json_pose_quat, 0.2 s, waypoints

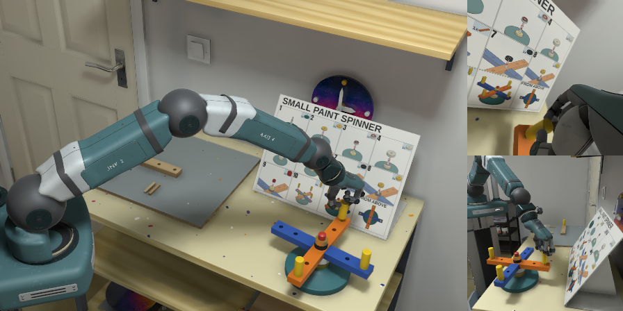R 791 74 135, 0 0 -100, 100 8 0, 8, tips 18 31 106, 18 62 108, 6 45 63. Camera 171 -995 1135, 23 78 -57, 96 -27 2
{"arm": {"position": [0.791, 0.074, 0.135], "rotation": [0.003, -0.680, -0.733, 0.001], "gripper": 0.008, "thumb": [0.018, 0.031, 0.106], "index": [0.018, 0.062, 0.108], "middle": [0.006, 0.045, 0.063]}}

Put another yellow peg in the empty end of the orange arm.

{"arm": {"position": [0.791, 0.074, 0.134], "gripper": 0.000, "thumb": [0.017, 0.035, 0.104], "index": [0.019, 0.056, 0.105]}}
